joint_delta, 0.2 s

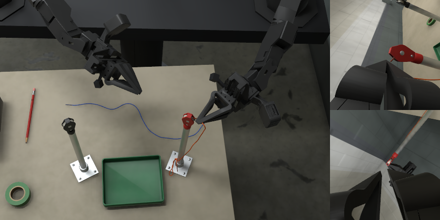R joints 42 26 81 -35 -15 -19, 542 0 304, 64 77 -7, -50 35 -79, 12. L joints 23 24 84 118 29 -30, 621 142 309, 67 -74 -5, -7 0 -100, 0. Camera 1031 22 1178, -45 4 -89, 1 100 4

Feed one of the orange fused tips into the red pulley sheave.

L515489528617469377500
